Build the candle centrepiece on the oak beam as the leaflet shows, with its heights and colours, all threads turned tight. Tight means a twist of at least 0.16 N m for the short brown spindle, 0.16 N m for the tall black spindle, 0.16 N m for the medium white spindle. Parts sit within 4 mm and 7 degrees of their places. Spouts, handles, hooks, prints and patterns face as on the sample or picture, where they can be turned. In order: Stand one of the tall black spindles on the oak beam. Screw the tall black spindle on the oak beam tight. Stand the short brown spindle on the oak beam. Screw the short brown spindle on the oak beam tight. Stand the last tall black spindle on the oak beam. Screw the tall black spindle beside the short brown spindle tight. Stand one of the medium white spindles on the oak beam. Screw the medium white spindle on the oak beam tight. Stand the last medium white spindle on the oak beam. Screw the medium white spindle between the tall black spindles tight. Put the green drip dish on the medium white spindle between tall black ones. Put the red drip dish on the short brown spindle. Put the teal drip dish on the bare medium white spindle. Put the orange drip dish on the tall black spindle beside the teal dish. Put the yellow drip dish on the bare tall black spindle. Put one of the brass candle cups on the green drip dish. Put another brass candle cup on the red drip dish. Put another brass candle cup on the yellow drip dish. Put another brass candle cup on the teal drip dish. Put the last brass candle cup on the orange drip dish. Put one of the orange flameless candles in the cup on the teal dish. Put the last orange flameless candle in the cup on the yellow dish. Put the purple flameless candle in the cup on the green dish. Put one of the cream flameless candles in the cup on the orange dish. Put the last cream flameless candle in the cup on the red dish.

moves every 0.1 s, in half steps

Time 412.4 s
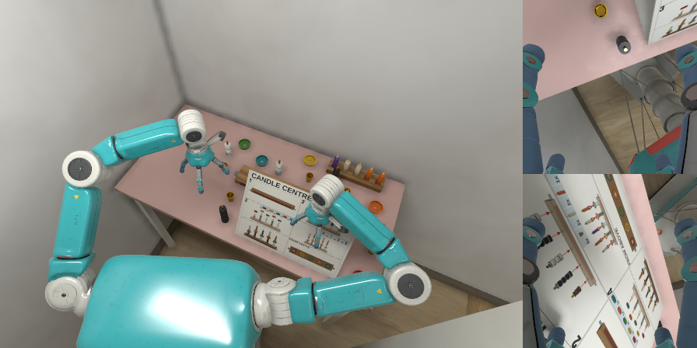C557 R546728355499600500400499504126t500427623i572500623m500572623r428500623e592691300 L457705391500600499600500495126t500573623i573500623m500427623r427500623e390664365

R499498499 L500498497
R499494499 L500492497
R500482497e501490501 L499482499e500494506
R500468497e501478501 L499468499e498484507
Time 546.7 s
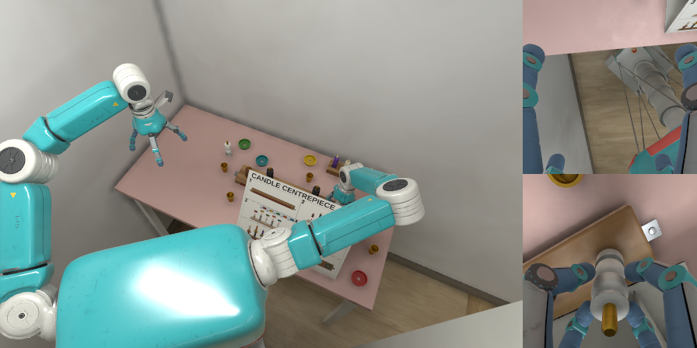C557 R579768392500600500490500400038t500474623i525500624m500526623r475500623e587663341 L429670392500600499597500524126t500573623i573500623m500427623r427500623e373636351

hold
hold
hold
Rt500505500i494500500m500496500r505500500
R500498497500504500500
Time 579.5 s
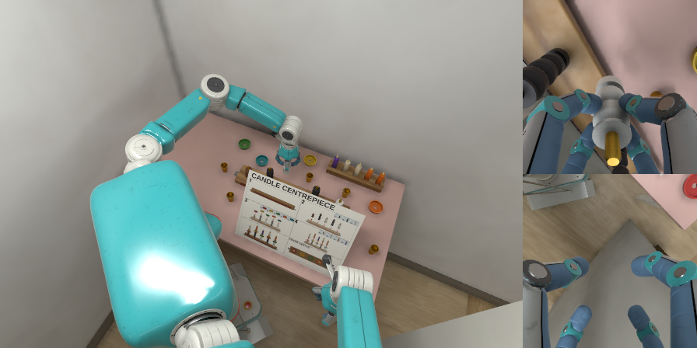C557 R549712291500600500587500451052t500468624i533500623m500532623r468500623e528622231 L530754430500600500511500599024t500519623i518500623m500482623r480500623e464677450

L530480407500472500500
L523484422500476500500
L514488449500484500500
L506492476
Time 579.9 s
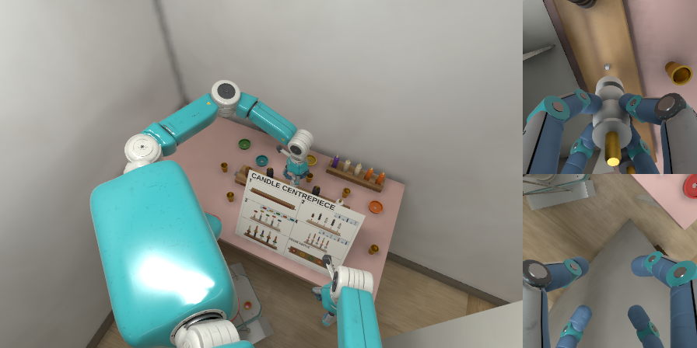C557 R549713291500600500587500451052t500468624i533500623m500532623r468500623e529622231 L536751413500600501494499600024t500519623i518500623m500482623r480500623e473676442

L499496496497498499500
L496498501
L498498501500500500500
Re504490505 L494510502502500499500
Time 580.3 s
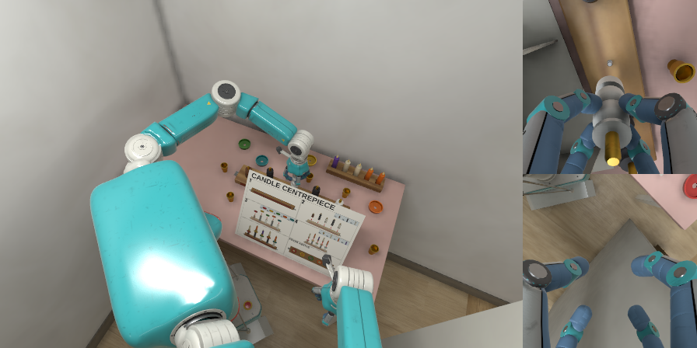C557 R549713291500600500587500451052t500468624i533500623m500532623r468500623e529622231 L536751413500600500493500600024t500519623i518500623m500482623r480500623e473676442

L486534508503500497500
L482550509
L488554507
L496542501i479501489r520501489
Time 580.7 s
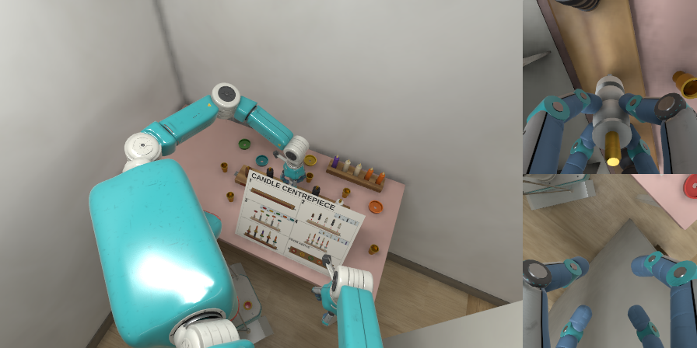C557 R549713291500600500587500451052t500468624i533500623m500532623r468500623e529621232 L533761415502600501493499600024t500519623i518500623m500482623r480500623e472680443

L497530499
L499520498
L497516499
L500512500
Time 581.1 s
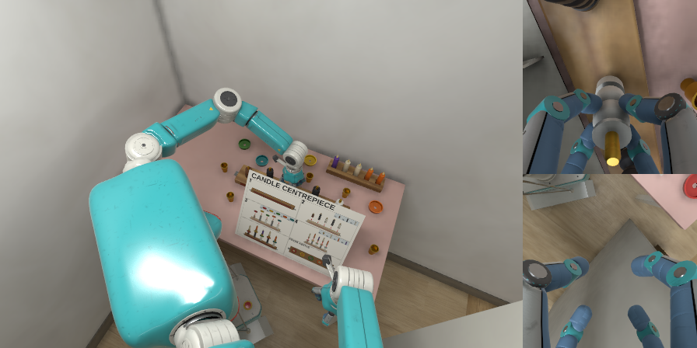C557 R549713291500600500587500451052t500468624i533500623m500532623r468500623e529621231 L533767414502600501493499600024t500519623i518500623m500482623r481500623e472684442

L500504500
Lt500484492i478501488m500521489r522501488
Lt500482490i476501486m500524487r524501486
Lt500480489i473501484m500526485r527501484
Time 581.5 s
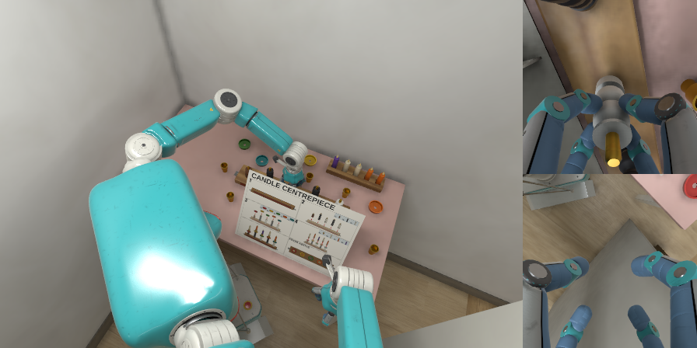C557 R549713291500600500587500451052t500468624i533500623m500532623r468500623e529621231 L533768415502600501493499600024t500519623i518500623m500482623r480500623e473684442

L497500499502516499500t500479488i472501483m500527484r528501483
L497500499502542499500i472501483r528501483
L497500499503570501500i472501483r528501483
L497500499503592501500i472501483r528501482
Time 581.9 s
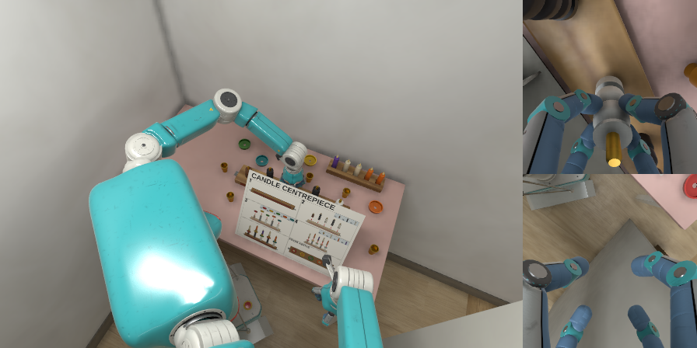C557 R549713291500600500587500451052t500468624i533500623m500532623r468500623e529621231 L533768415502600502513498599023t500519623i517500623m500482623r481500623e473684442

L497500499503604501500i472501483r528501482
L497500499503610503500i472501483r528501483
L498500501503610503500i472501483r528501483
L498500501503608501500i472502483r528502483
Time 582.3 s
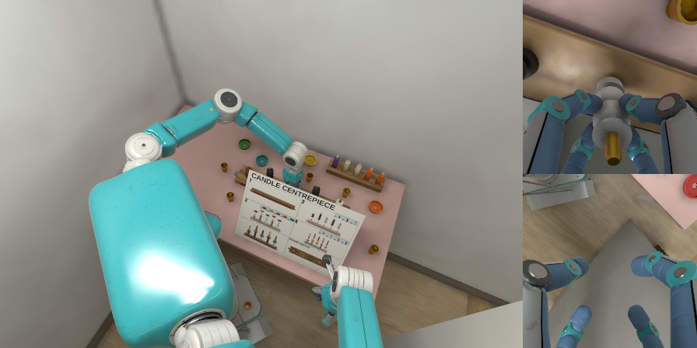C557 R549713291500600500587500451052t500468624i533500623m500532623r468500623e529621231 L533768415502600502584498554023t500519623i518500623m500482623r481500622e473684442

L498500501503608501500i472502483r528502483
L498500501503610501500i472502483r528502483
L498500501503610503500i472502483r528502483
L498500501503610501500i472502483r527502483e502494499
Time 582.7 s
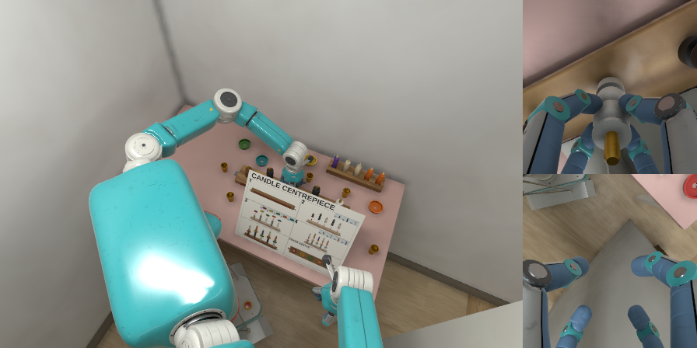C557 R549713291500600500587500451052t500468624i533500623m500532623r468500623e529621231 L533768415502600501597499477023t500519623i518500623m500482623r481500622e473684442

L500500500503608501500i472502482r527502483
L500500500504610500500i472502482r527502483
L500500500504610500500i472502482r527502483
L500500500503610501500i472502482r527502483
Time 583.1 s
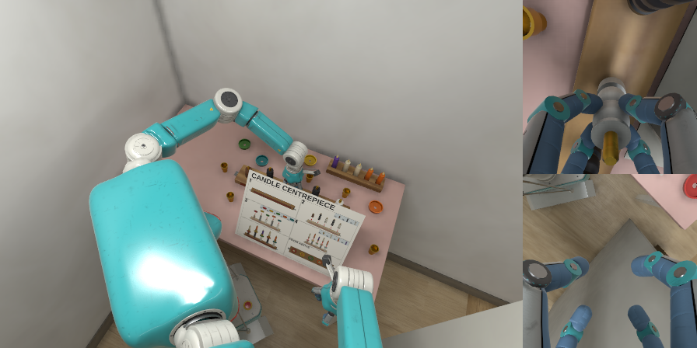C557 R549712291500600500587500451052t500468624i533500623m500532623r468500623e529621231 L534768415502600501560500420023t500519623i518500623m500482623r481500622e473683442

L500500500503610503500i472502482r527502483
L499500498505610502500i472502482r527502483
L499500498504610500500i472502482r527502483
L499500498503608501500i472502482r527502483
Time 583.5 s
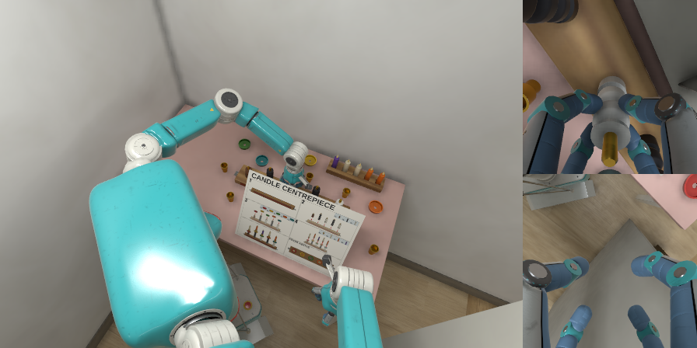C557 R549713291500600500587500451052t500468624i533500623m500532623r468500623e529621231 L534768415502600502473502404023t500519623i518500623m500482623r481500622e473684442

L499500498503610501500i472502482r527502483
L499500498503610501500i472502482r527502483
L499500498503610501500i472502482r527502483
L499500498503610501500i472502482r527502483
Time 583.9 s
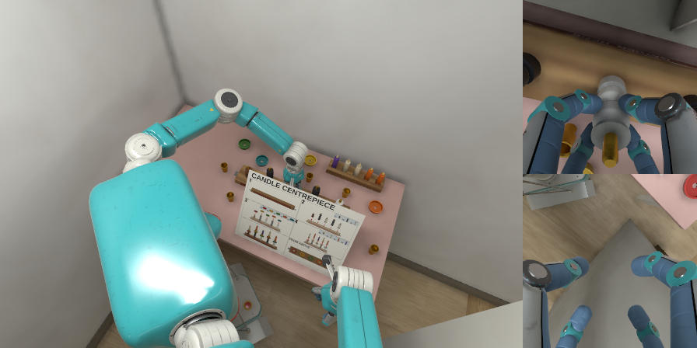C557 R549713291500600500587500451052t500468624i533500623m500532623r468500623e529621231 L534768415502600501412502453023t500519623i518500623m500482623r481500622e473684442

L499500498504608500500i472502482r527502483e505494496
L499500498504608500500i472502482r527502483
L499500498503586501500i472502482r527502483
L499500498503542501500t500481490i475502485m500524486r525502485
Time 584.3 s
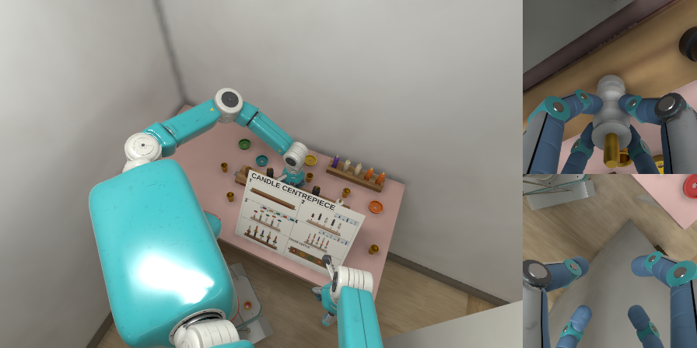C557 R549713291500600500587500451052t500468624i533500623m500532623r468500623e529621232 L534768415502600501403501525023t500519623i517500623m500482623r481500622e474683441

Lt500479488i472502482m500527484r528502483
Li472502482r528502483
L499500498499500498500i472502483r528502483
Li472502483r528502483
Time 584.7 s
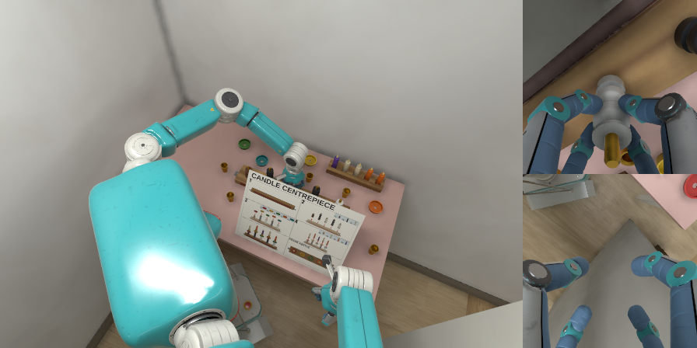C557 R549713291500600500587500451052t500468624i533500623m500532623r468500623e529621232 L534768415502600502405501530023t500519623i517500623m500482623r480500622e474683441

Li472502483r528502483
Lt500489495i485501493m500515493r515501493
L498498501500498500500t500501500i499500500m500501500r501500500
L498496501498492501500t500501500i501500500m500499500r499500500
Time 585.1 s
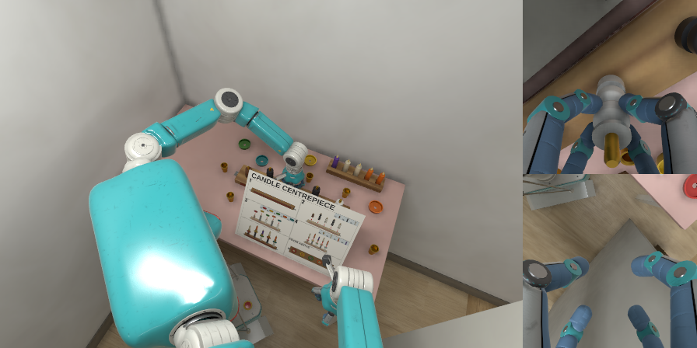C557 R549713291500600500587500451052t500468624i533500623m500532623r468500623e529621231 L534768415502600502405501530024t500519623i518500623m500482623r480500623e474683441

L499496503497482503500t500502500i502500500m500498500r498500500
L499496503497458503500t500503499i503500499m500497499r497500499
L498496501498424501500t500505500i506500499m500494499r496500500
L497496499500402500500t500503500i506500499
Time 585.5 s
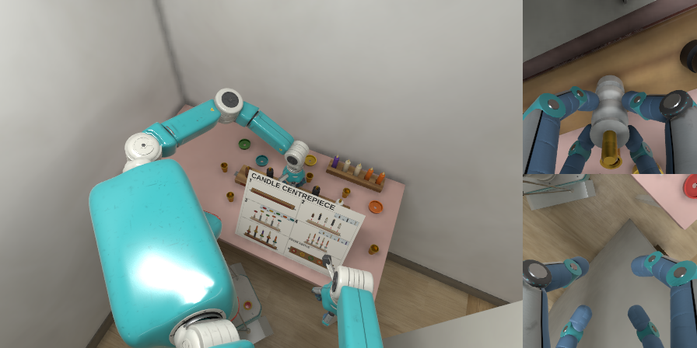C557 R549713291500600500587500451052t500468624i533500623m500532623r468500623e529621231 L534768415500600500400500507031t500523622i521500623m500479623r477500622e474683441

L497496499500396500500i504500500m500496500
L499496498500396500500
L499496498499396498500t500501500
L499498498499394498500
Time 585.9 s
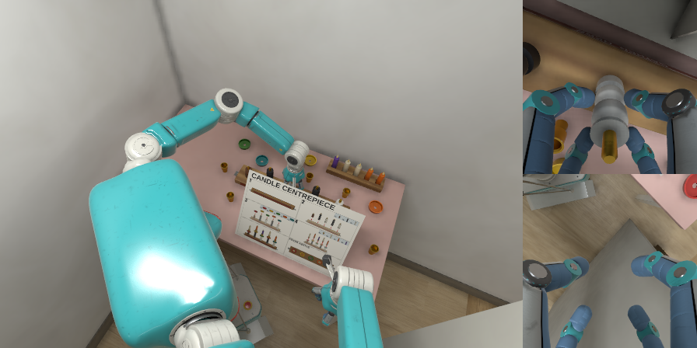C557 R549713291500600500587500451052t500468624i533500623m500532623r468500623e529621231 L534767415500600500431500428037t500525623i526500623m500474623r475500623e474683441

L498498501498396501500e500498500
L498498501498396501500
L500496500500394500500
L497496499500396500500
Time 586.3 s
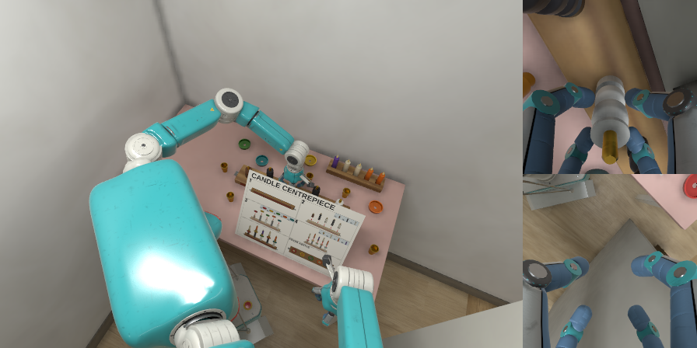C557 R549713291500600500587500451052t500468624i533500623m500532623r468500623e529621231 L534768415500600500503500400038t500526623i526500623m500474623r475500623e474683441

L497496499500396500500
L497498499500396500500
L499498498499396498500e500494500
L499498498499394498500
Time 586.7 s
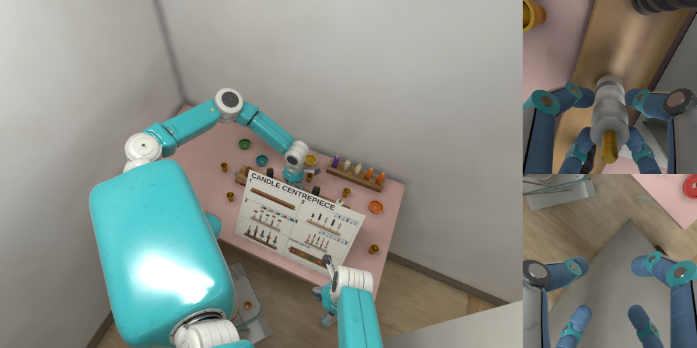C557 R549713291500600500587500451052t500468624i533500623m500532623r468500623e529621231 L533768415500600500572500430038t500526623i526500623m500474623r475500623e474683441

L498496501500394500500
L498496501500396500500
L499496498500396500500
L499498498500396500500
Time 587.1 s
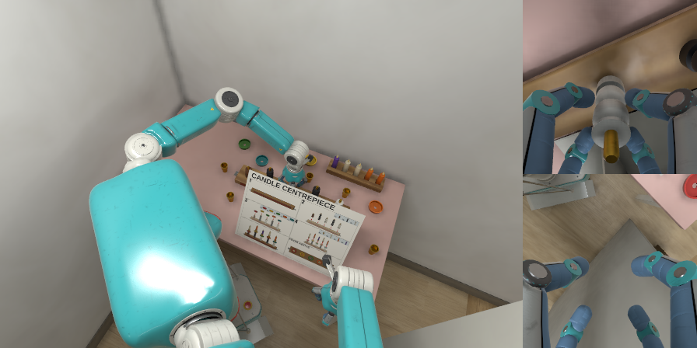C557 R549713291500600500587500451052t500468624i533500623m500532623r468500623e529621231 L533768415500600500600500502038t500526623i526500623m500474623r475500623e474682441

L499498498500396500500
L498498501499394498500
L498496501499394498500e502494499
L497496499498396501500
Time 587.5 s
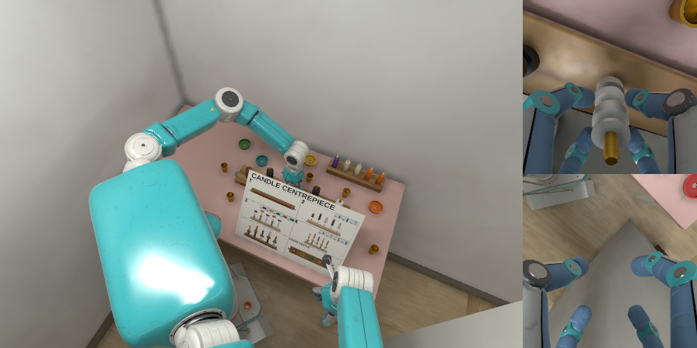C557 R549713291500600500587500451052t500468624i533500623m500532623r468500623e529621231 L533768415500600500576500565038t500526623i526500623m500474623r475500623e474682441

L499496498498396501500
L499500498500394500500
L500498500500394500500
L498496501500420500500
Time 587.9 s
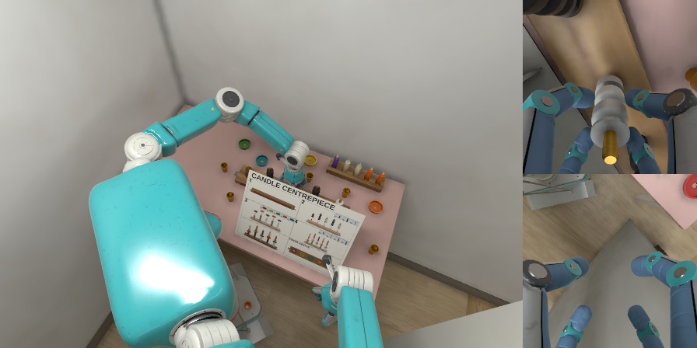C557 R549713291500600500587500451052t500468624i533500623m500532623r468500623e529621232 L534768415500600500499500600038t500526623i526500623m500474623r475500623e474682441

L498496501500460500500
hold
hold
hold
hold
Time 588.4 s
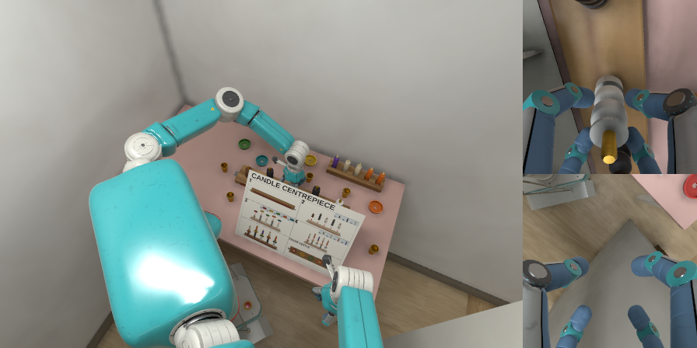C557 R549713291500600500587500451052t500468624i533500623m500532623r468500623e529621232 L534767415500600500481500598038t500526623i526500623m500474623r475500623e474681441

L497498499
hold
L496498500
hold
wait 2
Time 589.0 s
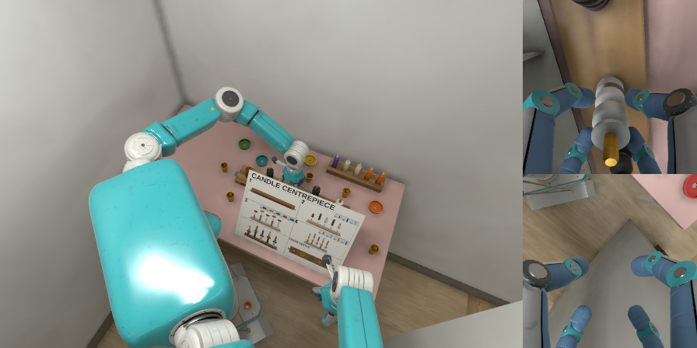C557 R549713291500600500587500451052t500468624i533500623m500532623r468500623e529621231 L533768415500600500481500598038t500526623i526500623m500474623r475500623e474681441

Lt500496500i496500500m500504500r504500500
L499498498500504500500
L499496498500514500500i496500500m500504500r504500500
L499496498500528500500t500496500i496500500m500504500r504500500
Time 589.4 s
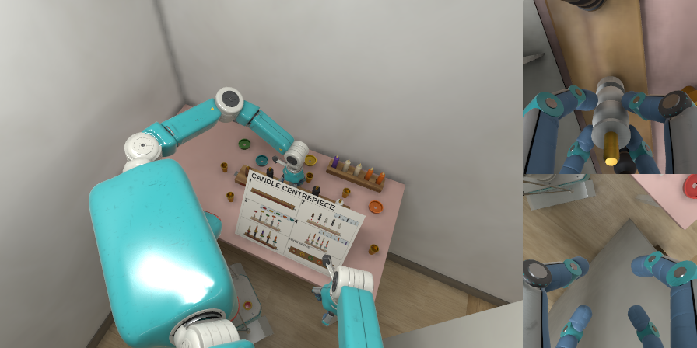C557 R549713291500600500587500451052t500468624i533500623m500532623r468500623e529621231 L533768415500600500489500599031t500522623i522500623m500478623r478500623e474682441

L498496501500558500500t500496500i496500500m500504500r505500500
L498498501500586500500i496500500m500504500r499500500
L497498499500600500500t500501500i495500500m500499500r499500500
L497498499502604499500i498500500e500498500
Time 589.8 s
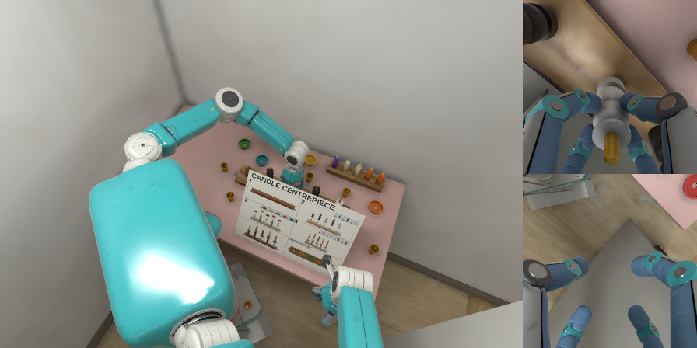C557 R549713291500600500587500451052t500468624i533500623m500532623r468500623e529621231 L533768415499600500550500587028t500521623i519500623m500479623r477500624e474682441

L499498498502604499500t500492497i491500496m500511495r514500495
L499496498500606500500t500485494i482500490m500520490r522500490
L499498498500604500500t500485493i480500489m500521490r523500489
L499496498500604500500t500485493i479500488m500520490r522500489
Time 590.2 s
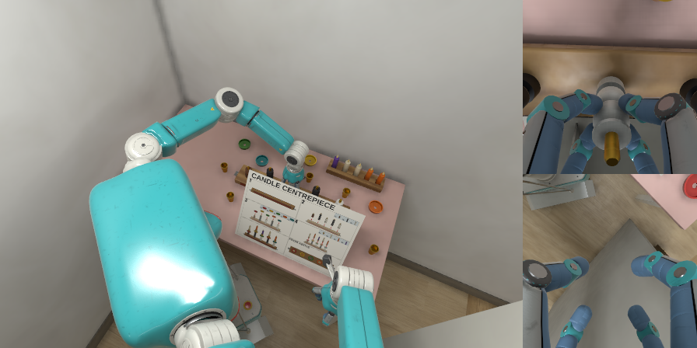C557 R549713291500600500587500451052t500468624i533500623m500532623r468500623e529621231 L533768415500600500596500527024t500519623i517500623m500482622r480500623e474682441

L497496499500606500500t500484492i478500487m500522488r524500487
L497496499500604500500t500483491i476500486m500523487r525500486
L497496497500604500500t500481490i474500484m500525485r527500484
L497496497502606499500t500480489i473500483m500526484r528500483
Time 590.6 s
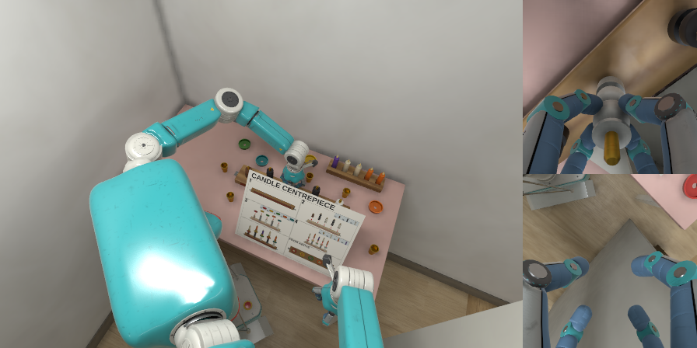C557 R549713291500600500587500451052t500468624i533500623m500532623r468500623e529621231 L534768415500600500587500451023t500519623i517500623m500482622r480500623e473683441

L497496497502604499500
L495496498500604500500m501526484e502496499
L495496498501606502500
L495496498503604501500
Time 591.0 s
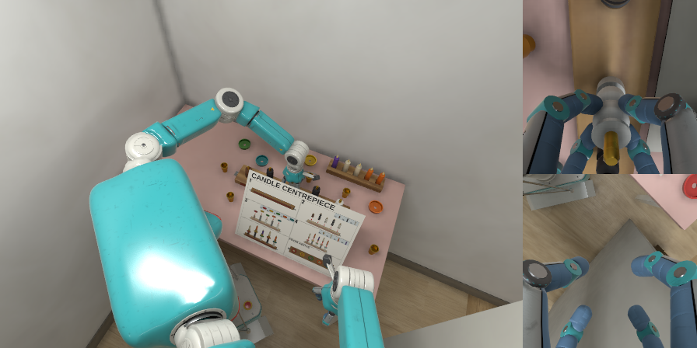C557 R550713291500600500587500451052t500468624i533500623m500532623r468500623e529621232 L534768415500600500528500404023t500519623i517500623m500482622r481500623e474683441

L495496498502604499500
L496496500500604500500
L496496500501604502500
L494496500503604501500m501526484
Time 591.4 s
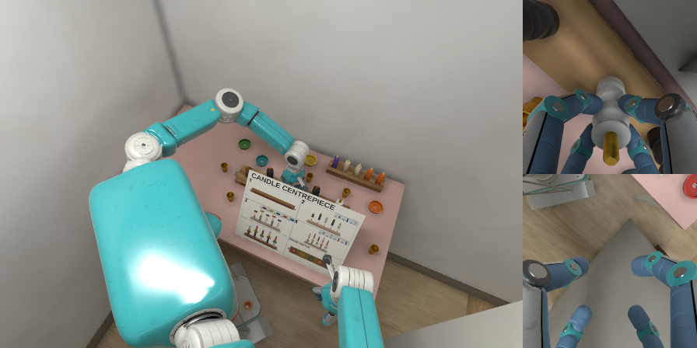C557 R549713291500600500587500451052t500468624i533500623m500532623r468500623e529621232 L534768415500600500452500412023t500519623i517500623m500482622r481500623e474683441

L494496500502604499500m501526484
L494496500500604500500m502526484
L494496502501606502500m502526484
L494496502503604501500m502526484
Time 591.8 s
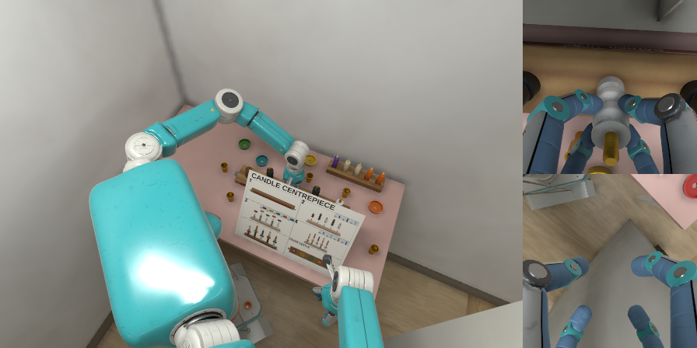C557 R549713291500600500587500451052t500468624i533500623m500532623r468500623e529621232 L534768415500600500404500472023t500519623i517500623m500482622r481500623e473684441

L494496502502604499500m502526484
L494496502500596500500i474500483m502526484
L496496501500560500500m502526484
L496496501502522499500m502526484
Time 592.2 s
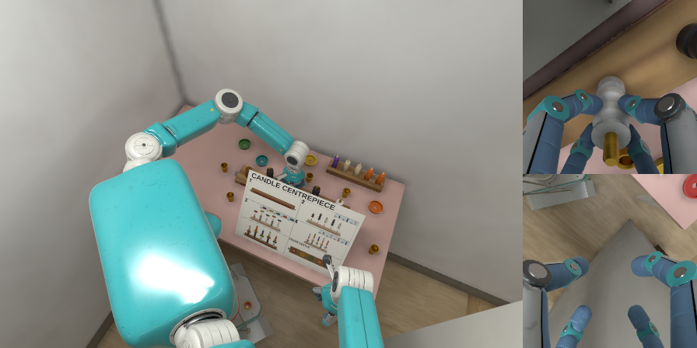C557 R549713291500600500587500451052t500468624i533500623m500532623r468500623e529621232 L534768415500600499403500525023t500519623i517500622m500482622r480500623e473684441

Lm502526484
Lm502526484
Lt500485492i480500488m502521489r522500488
Lt500495498i493500497m501507497r508500497
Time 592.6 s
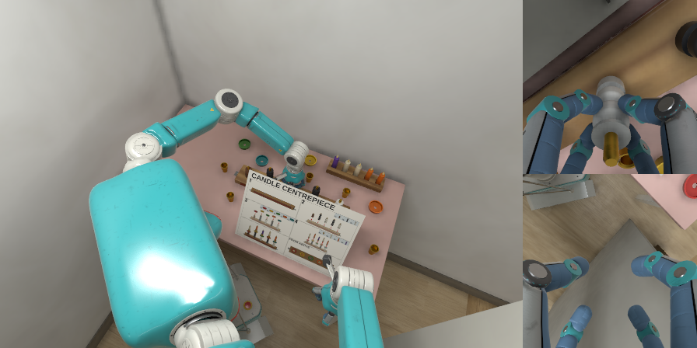C557 R549713291500600500587500451052t500468624i533500623m500532623r468500623e529621232 L534768415500600500404500527024t500519623i517500622m500482622r480500623e473684441

L496496501500496500500t500501500i501500500m500499500r499500500
L496496501500486500500t500502500i502500500m500498500r498500500
L496498501500472500500t500503500i503500500m500497500r497500500
L498498501500440500500t500504500i503500500m500497500r496500500e502496499
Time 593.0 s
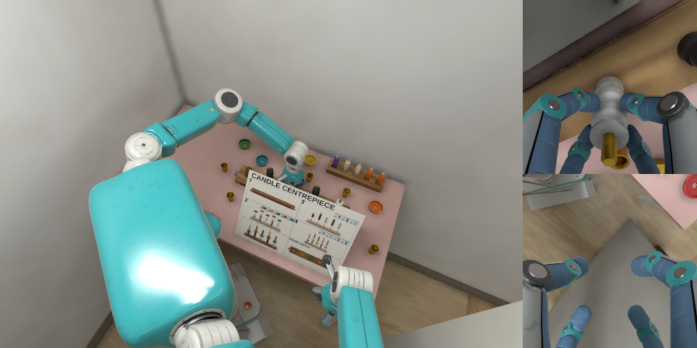C557 R549713291500600500587500451052t500468624i533500623m500532623r468500623e529621232 L533768415500600500401500511030t500522623i521500623m500478623r477500623e473684442

L498498501500412500500i503500500
L500496500500398500500
L500496500500396500500t500501500i503500500m500499500
L499496498499396498500t500501500m500498500
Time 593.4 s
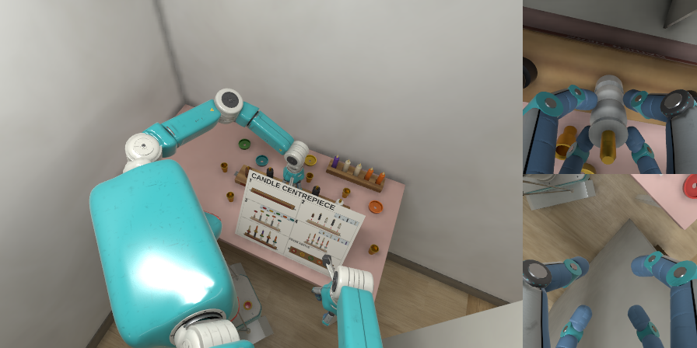C557 R549712291500600500587500451052t500468624i533500623m500532623r468500623e529621231 L533768415500600501420500441035t500524623i524500623m500476623r475500623e474683441

L497498499497396499500t500501500i502500500
L497498499498394501500e503496497
L498498501500394500500t500501500i501500500
L499496498500394500500
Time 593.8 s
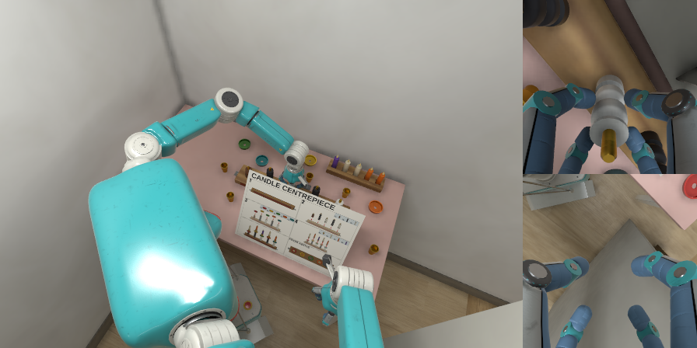C557 R549713291500600500587500451052t500468624i533500623m500532623r468500623e529620232 L533768415500600500485500401037t500525623i525500623m500475623r474500623e474683441

L497498499500396500500
L500496500499396498500
L497498499499396498500
L497498499500396500500
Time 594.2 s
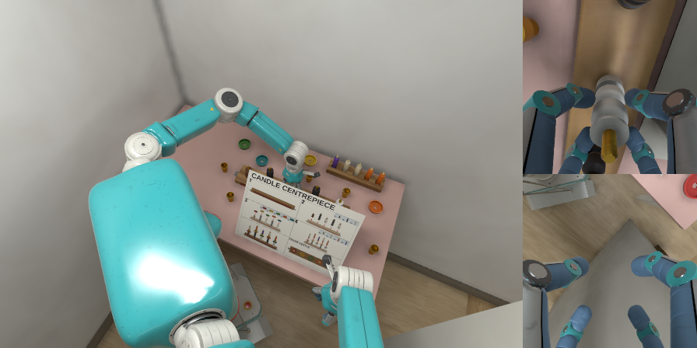C557 R549713291500600500587500451052t500468624i533500623m500532623r468500623e529620232 L533768415500600500559500419038t500526623i525500623m500475623r474500623e473683441

L499496498500396500500
L499496498500396500500
L498498501500396500500e500496500
L498498501498394501500
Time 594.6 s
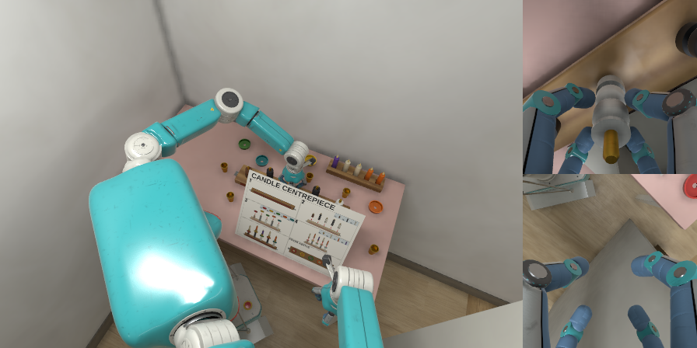C557 R549713291500600500587500451052t500468624i533500623m500532623r468500623e529621232 L533768415500600500599500485038t500526623i525500623m500475623r474500623e474683441

L499496498499394498500
L499496498499396498500
L498498501500396500500
L498498501500396500500e505492496
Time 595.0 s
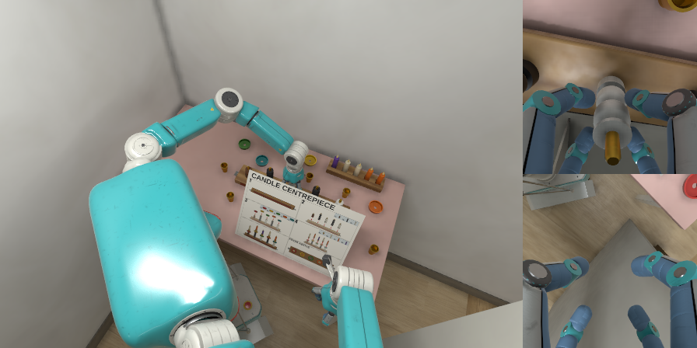C557 R549712291500600500587500451052t500468624i533500623m500532623r468500623e529621231 L533768415500600500586500550038t500526623i525500623m500475623r474500623e474683441

L499496498500394500500
L499496498498396501500
L497498499498396501500
L498498501500396500500
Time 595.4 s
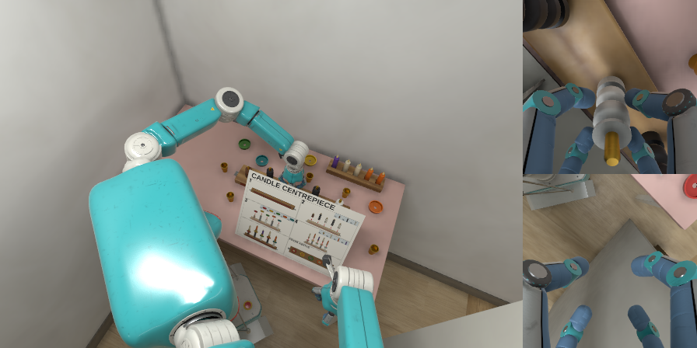C557 R549713291500600500587500451052t500468624i533500623m500532623r468500623e529621232 L533768415500600500516500599038t500526623i525500623m500475623r474500623e474682441

L498496501500402500500
L499496498500438500500
hold
hold
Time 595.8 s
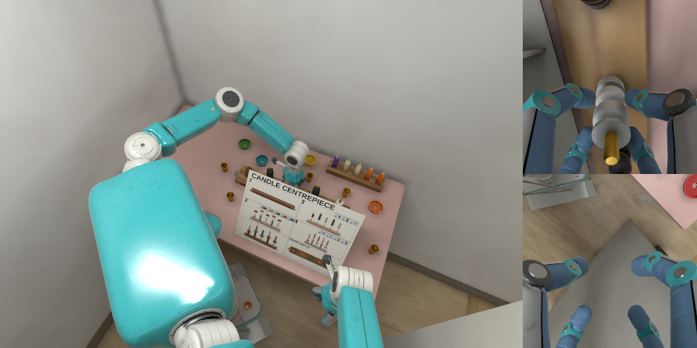C557 R549713291500600500587500451052t500468624i533500623m500532623r468500623e529621232 L533768415500600500479500598038t500526623i525500623m500475623r474500623e474681441

L498498501
Lt500496500i496500500m500504500r505500500
Li495500500m500505500r506500500
L497498499500504500500t500496500
L497498499500512500500t500496500i495500500m500505500r506500499
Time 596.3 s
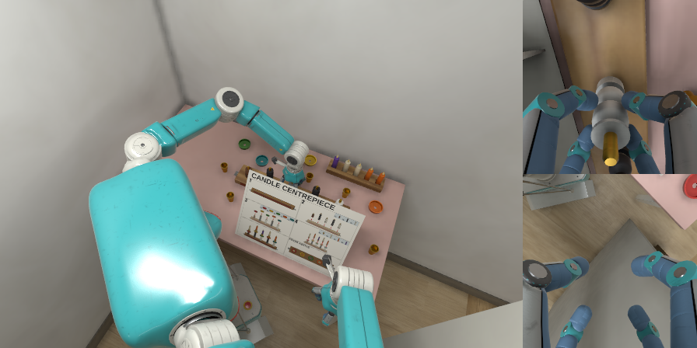C557 R549713291500600500587500451052t500468624i533500623m500532623r468500623e529621232 L533768415500600500480500598030t500522623i522500623m500478623r478500624e474681441

L497498499500526500500t500496500i495500500m500505500r501500499
L497498499500558500500t500496500i495500500m500501500
L497498499502588499500t500499500i498500499m500502499r503500499
L499496498502602499500t500492496i489500494m500513494r516500494
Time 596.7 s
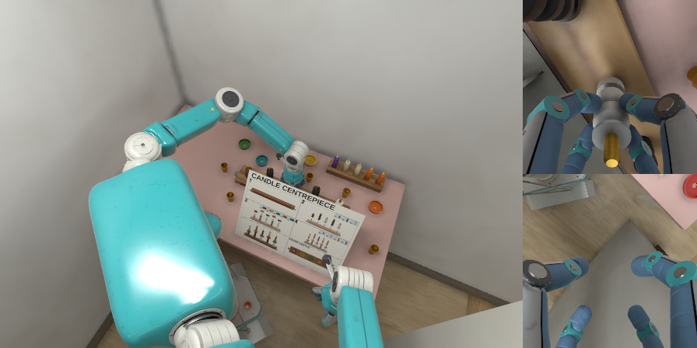C557 R549713291500600500587500451052t500468624i533500623m500532623r468500623e529621232 L533768415500600500521500598027t500520624i518500624m500479624r478500624e474682441

L499496498500604500500t500486492i481500489m500522488r524500488
L499496498500604500500r524500488
L499496498500604500500t500486492i481500489m500521488r524500487
L499496496500604500500t500487494i482500491m499520490r523500489
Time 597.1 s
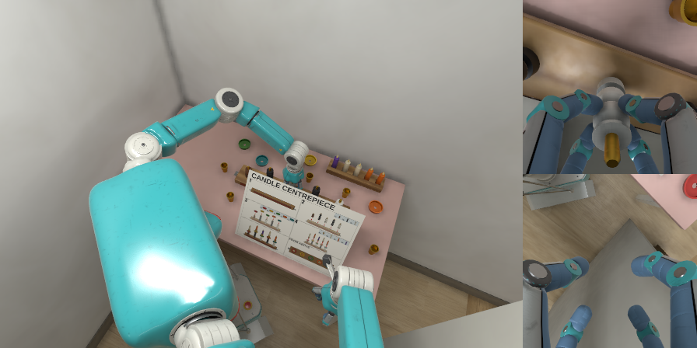C557 R549713291500600500587500451052t500468624i533500623m500532623r468500623e529621232 L533768415500600500584500555024t500519622i517500622m500481623r480500623e474683441

L499496496500604500500t500485492i480500489m499522488r525500486
L497496497500606500500t500483491i477500487m499525486r527500484
L497496497502606499500t500481489i474500484m499527483r530500482
L497496497502604499500
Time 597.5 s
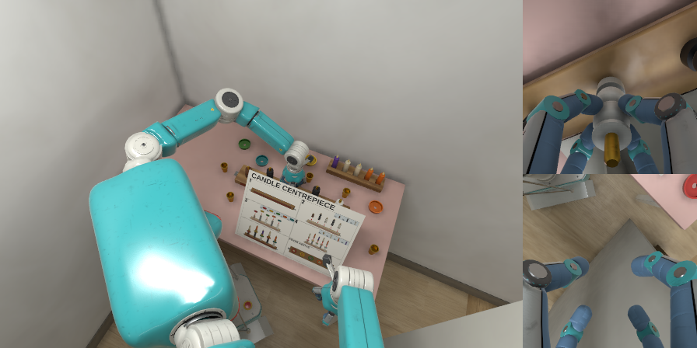C557 R549713291500600500587500451052t500468624i533500623m500532623r468500623e529621232 L534768415500600500598500480024t500519622i517500622m500482622r480500623e474683441

L497496497500606500500e500494500
L495496498500606500500
L495496498502604499500
L495496498503604501500
